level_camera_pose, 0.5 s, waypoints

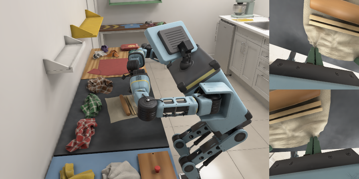R -1 743 1385, 14 99 3, -25 0 97, 2. L 37 743 1220, 14 99 4, -26 0 97, 2. Base. Camera 1600, -2 46 89, 100 4 0
R500686596514599503475500597002 L509686555514599504474500597002 B500500500

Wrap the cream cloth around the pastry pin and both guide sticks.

R493680594526596506475500597000 L502680553525597507474499597000
